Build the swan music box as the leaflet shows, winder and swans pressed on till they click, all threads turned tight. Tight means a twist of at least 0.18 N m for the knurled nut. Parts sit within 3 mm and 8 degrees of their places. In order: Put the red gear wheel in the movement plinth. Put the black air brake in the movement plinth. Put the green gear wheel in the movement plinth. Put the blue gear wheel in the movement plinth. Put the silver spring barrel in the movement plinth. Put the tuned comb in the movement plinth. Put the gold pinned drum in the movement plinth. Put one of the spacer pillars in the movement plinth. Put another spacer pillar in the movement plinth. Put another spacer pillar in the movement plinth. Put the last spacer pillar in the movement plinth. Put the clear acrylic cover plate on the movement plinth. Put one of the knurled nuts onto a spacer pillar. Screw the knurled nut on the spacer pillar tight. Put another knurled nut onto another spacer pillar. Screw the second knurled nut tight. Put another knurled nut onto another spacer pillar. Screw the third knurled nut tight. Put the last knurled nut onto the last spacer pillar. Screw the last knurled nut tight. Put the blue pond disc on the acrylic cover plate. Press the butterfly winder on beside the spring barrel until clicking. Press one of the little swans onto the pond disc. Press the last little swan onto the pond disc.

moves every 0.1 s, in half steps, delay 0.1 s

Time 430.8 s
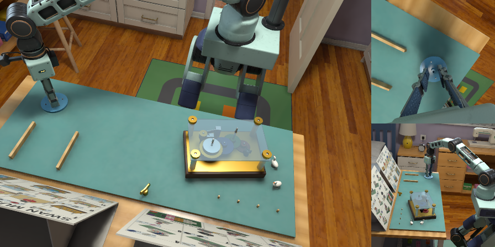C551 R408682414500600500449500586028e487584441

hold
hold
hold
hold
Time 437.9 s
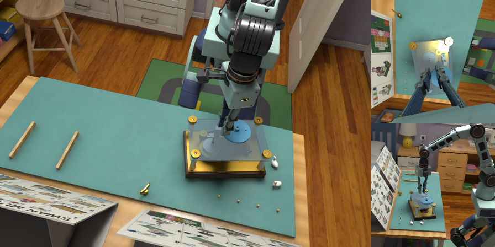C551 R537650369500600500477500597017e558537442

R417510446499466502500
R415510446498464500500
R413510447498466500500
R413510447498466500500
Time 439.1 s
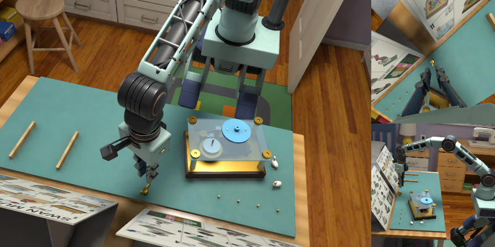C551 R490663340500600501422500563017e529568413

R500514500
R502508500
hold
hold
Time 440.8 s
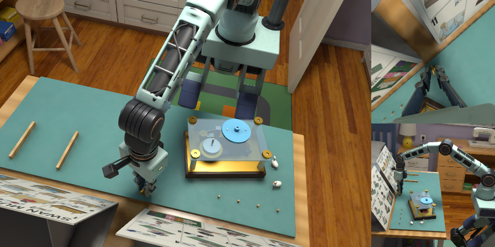C551 R489679338500600500422500562017e528575409

hold
hold
R500500500500500500483
hold
hold
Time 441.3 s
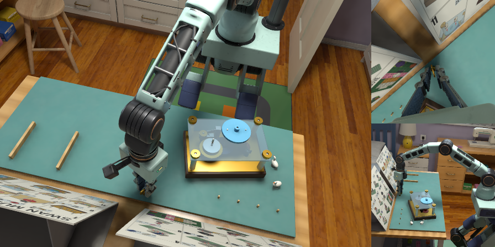C551 R489680338500600500422500562016e528575409

hold
hold
hold
hold
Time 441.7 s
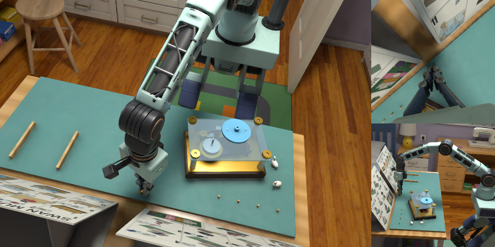C551 R489680338500600500422500562003e528575409

hold
R500480500
R502458500
R502440501500502500500
R505434503
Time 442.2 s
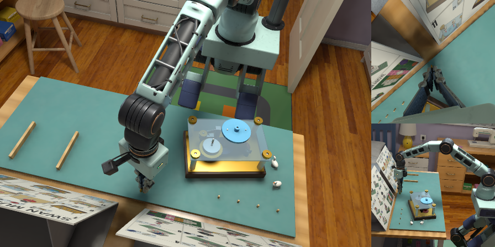C551 R489675338500600500422500562003e528573410

R510432506502506500500
R515434511502510500500
R527440520500516500500
R542446529500522500500
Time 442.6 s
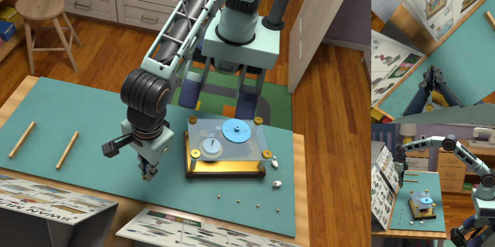C551 R492659340500600500426500567003e531566414

R563454540500532500500
R576468550502540500500
R583480556502546500500
R586490558502548500500
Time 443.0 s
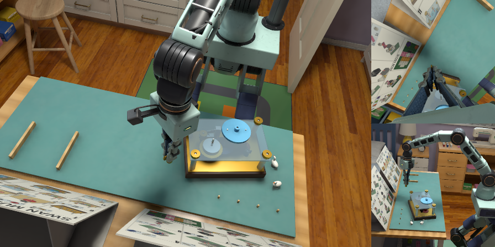C551 R506650349499600499446500584003e541553423

R588494559502548500500
R583496556502546500500
R576498550501542498500
R564500542501536498500
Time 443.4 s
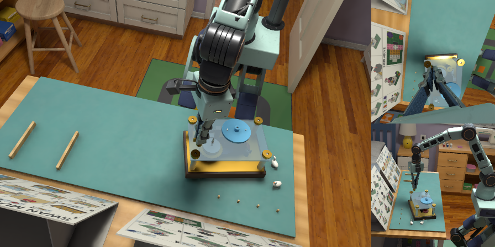C551 R523649360499600499475500597003e553542434

R546504530502526500500
R527508518502514500500
R510508508
R502504501
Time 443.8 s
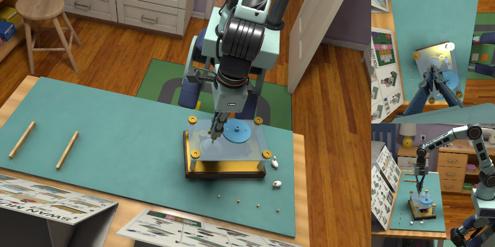C551 R534650367499600500495500600003e558538440

R502502500500500500500
hold
hold
hold
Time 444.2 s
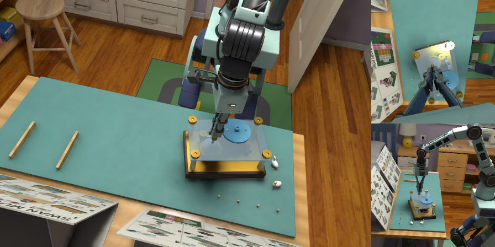C551 R534651367500600500495500600003e558538440

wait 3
R498502500
R496506501
R496508501
R498508500
R500508500
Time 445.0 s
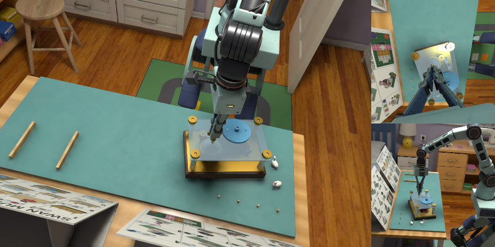C551 R533652367500600500495500600003e558538440

R499510502
R498512500
R498512500
R498514500
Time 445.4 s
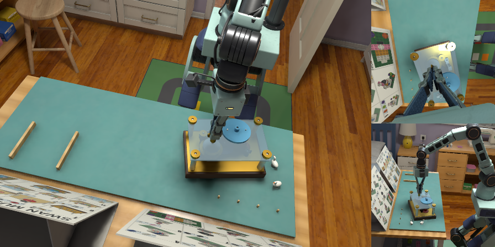C551 R534654367500600500495500600003e557539439

R498516500
R498522500
R498528500
R496528501
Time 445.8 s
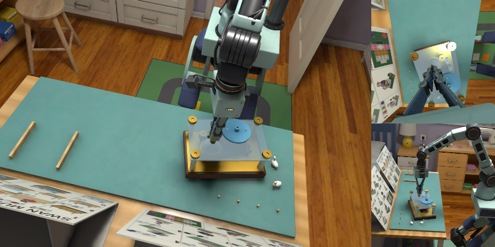C551 R534655367500600500495500600003e557539438

R496530501
hold
hold
R496532501
R496534501
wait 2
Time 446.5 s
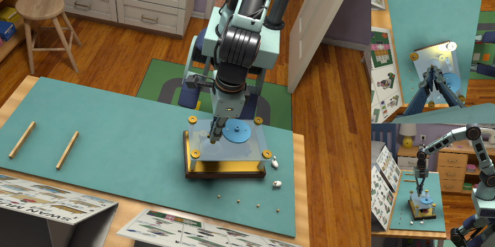C551 R534655367500600499495501600003e557539438

hold
R498522500
R498514500
R498506500
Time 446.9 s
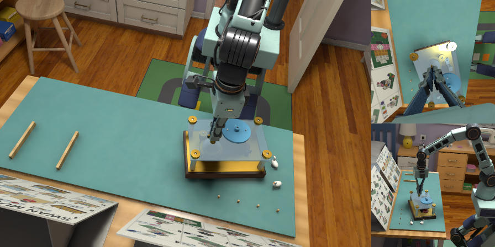C551 R534655367500600500495500600003e557539438

R498500500
R498496500
R496494501
hold
hold
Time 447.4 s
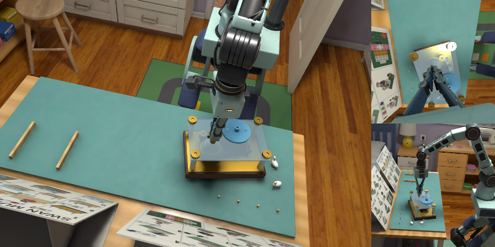C551 R534655367500600500495500600003e557539438

R498494500498500500510
R498494500498500500508
hold
hold
R500490500
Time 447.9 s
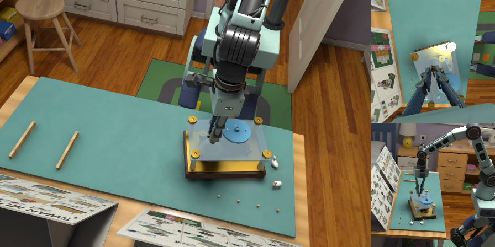C551 R533655367500600499495501600014e557539439

R502472501
R512460499502488500516
R529462499504470501500
R545478498507456502500
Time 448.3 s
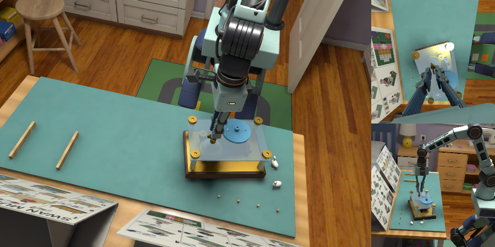C551 R534651368500600500494500600014e558538441

R555496497507444502500
R561508496507438502500
R561512496507438502500
R561512496507438504500
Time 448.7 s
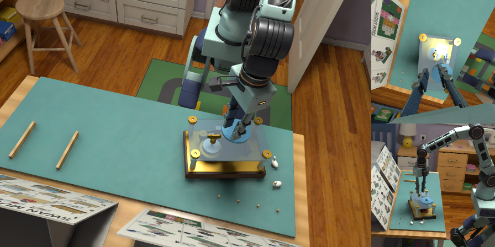C551 R546647367497600504453495588030e560537441

R563512495505438505500
R563512497505438505500
R561510498503436505500
R563510495503436505500
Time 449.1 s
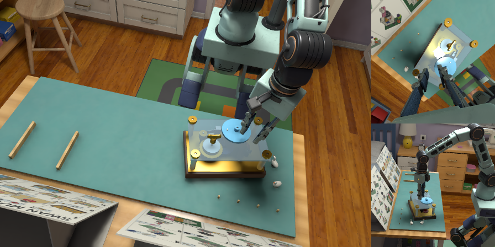C551 R559650366491599506419489557030e564539439

R563510495503438505500
R561512496501438506500
R561512496499438506500
R559522496499440506500
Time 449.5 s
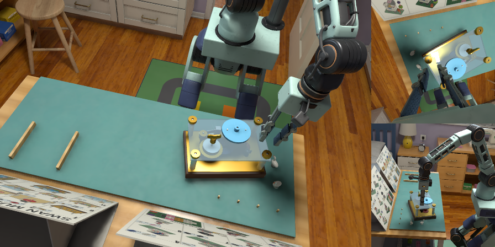C551 R571652364485599503403485518030e568540438

R552538496499446506500
R540550497499458504500e527512483
R526556498499474502500
R512550499498488500500
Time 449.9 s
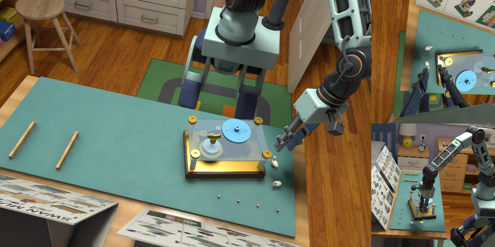C551 R584660363480598495406480473030e573542436

R504536499500496500500
R500520500
R500512500
hold
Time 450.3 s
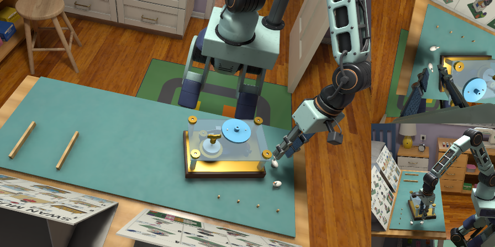C551 R586668363480598494408479467030e576544432

hold
R500500500
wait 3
R499514502
R499528504
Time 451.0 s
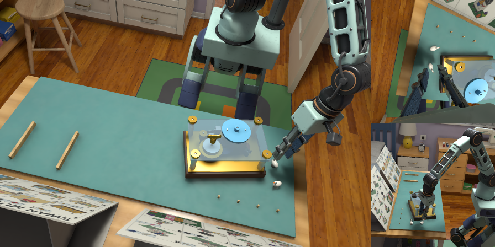C551 R586669363480598493408479468030e576544432

R499534504
R499534502498500499500
R500534500
R500532500
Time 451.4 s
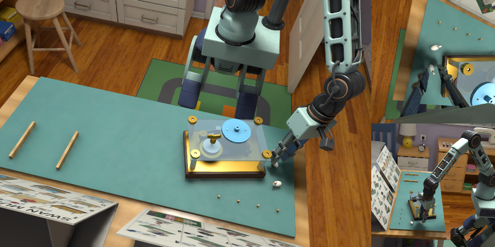C551 R585676364480598493408479468030e577547429

R502524500
R500516502
R500508500
R500506500
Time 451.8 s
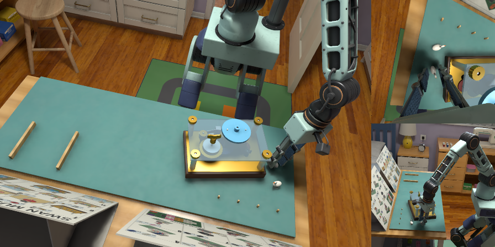C551 R585681364481598493408479468030e578549426

hold
hold
R500500500500500500470
hold
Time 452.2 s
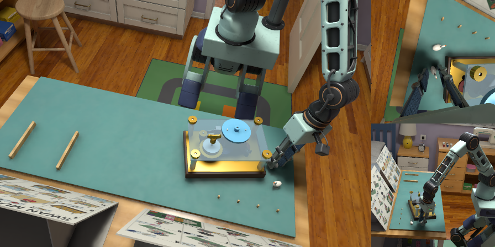C551 R585681364481598493408479468030e578549426

hold
hold
hold
hold
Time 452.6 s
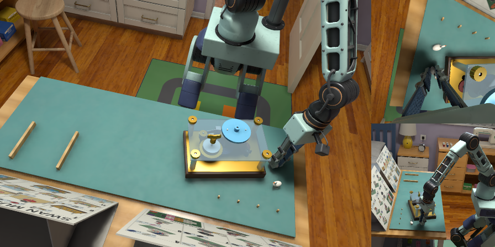C551 R585682364481598493408479468015e578549426

hold
hold
R500478500
R500456500
R498440500
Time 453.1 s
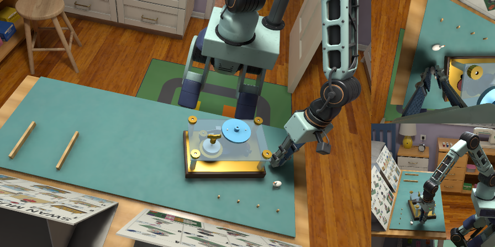C551 R585678364481598492408479468015e578548427

R497436503
R493434504502502500500
R487432507502504501500
R474434512500508502500
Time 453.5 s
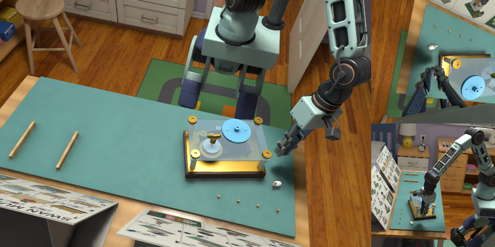C551 R585666365481598492407479468015e574543434

R461436519500514500500
R438448531502520500500
R421462537502524500500
R421478539500524500500
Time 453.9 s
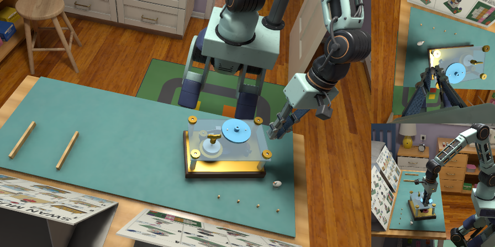C551 R576652369480598495405479477015e569536444

R428486536500524502500
R448494525502518501500
R470498513502510501500
R483502508
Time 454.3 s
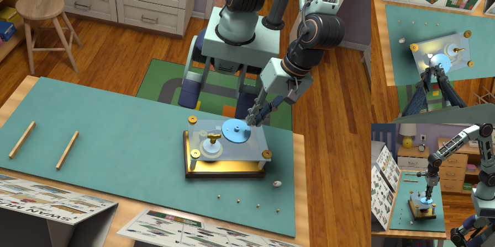C551 R560649377480598499402480494015e565533451

hold
hold
hold
hold
R500502500
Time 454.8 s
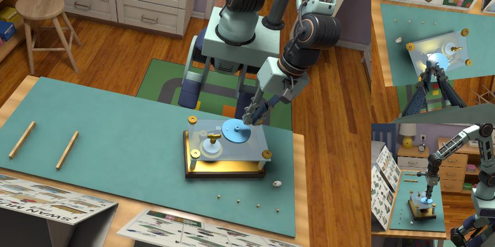C551 R559649378479598499402479495015e565533452

hold
hold
hold
R500510500
R500520498
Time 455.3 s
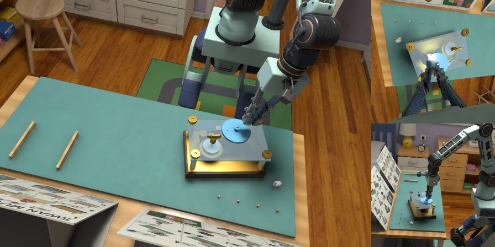C551 R559649378479598499402479495015e565533452

R500524498498502500500
R500522500
R500516500
R500512500
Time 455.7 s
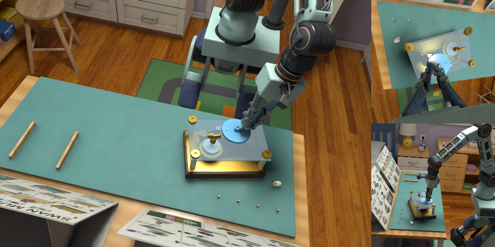C551 R559654377479598498402479496015e565534449

R500510500
R500510500
R500514498
R500514500
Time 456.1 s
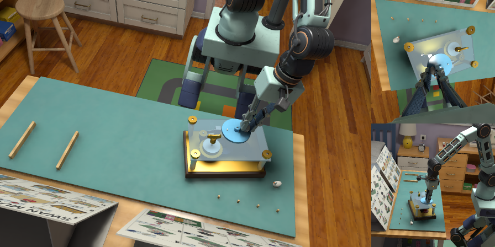C551 R559656377479598498402479496015e565534448

R500518500
R500518500
hold
hold
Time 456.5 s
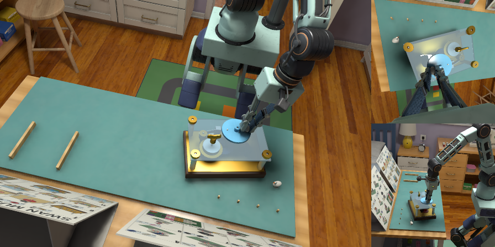C551 R559657377478598498403478496015e566535447

R500510500
R500504500
R500500500
R500496500
hold
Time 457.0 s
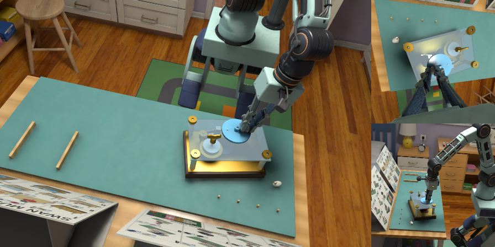C551 R559657377478598498402478496015e565535448

R500496500
hold
hold
hold
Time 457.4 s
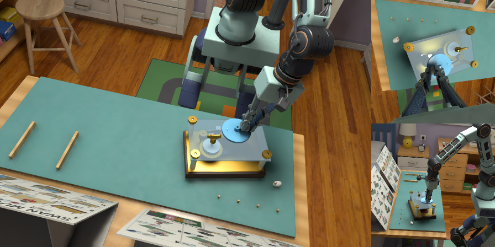C551 R559656377479598498402479496015e565534448

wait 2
R500504500
R500506500500500500510
R500504500500500500508
hold
R500502500
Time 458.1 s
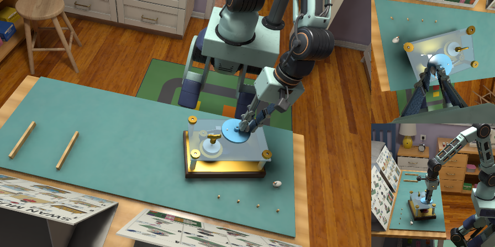C551 R559657377478598498402478496020e565534448

R500498500
R500480500
R502458500500498498507
R505442495501490496500
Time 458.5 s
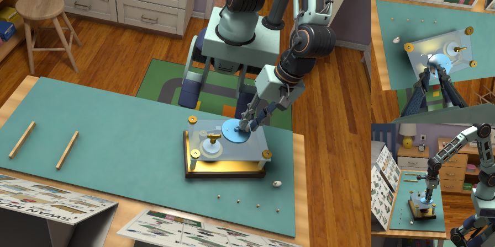C551 R559654377479598498402479496023e565534449

R509442487501480496500
R519466475502462493500
R525494467504444489500
R530510462505434486500
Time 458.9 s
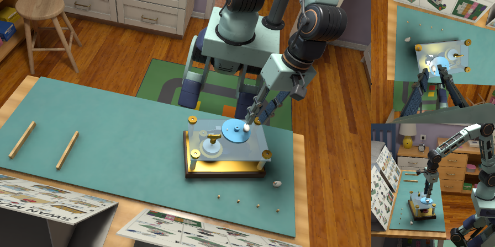C551 R561644375483598496404482480030e564532454

R530514462507434486500
R530514462509436487500
R531514460510434489500
R530514462510434489500
